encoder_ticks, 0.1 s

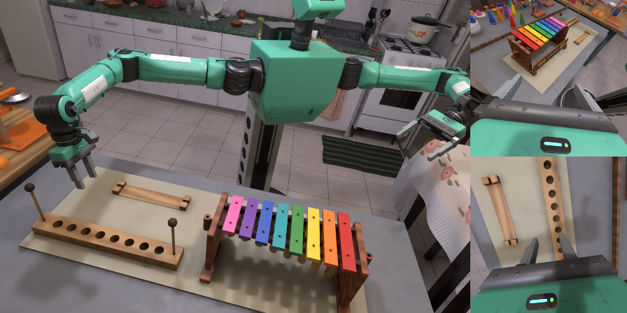R joints 76 102 -74 80 -76 87 -82, 376 -771 229, 15 15 -98, 86 -50 6, 44. L joints 100 64 -89 109 136 -58 -49, 544 186 358, 6 -81 -59, -100 -7 0, 110. Torso joints 615. Base. Camera 1070 -603 811, -75 29 -60, 29 95 10
2910,3213,1205,2958,1185,3043,1113,44,3183,2780,1036,3291,3591,1389,1488,110,615,0,0,2048

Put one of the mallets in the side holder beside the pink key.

2926,3181,1198,2822,1182,3085,1014,44,3183,2780,1036,3291,3591,1389,1487,110,615,0,0,2048
